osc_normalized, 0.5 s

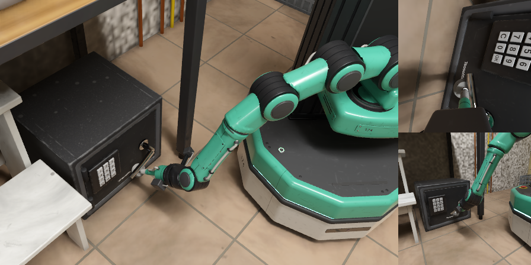R 28 -627 90, -54 -59 -60, -18 -62 76, 40. Camera 771 -591 1158, -64 13 -76, 10 99 9

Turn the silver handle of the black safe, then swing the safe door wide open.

[0.111, -0.026, 0.222, 0.018, 0.104, -0.093, -1.00]
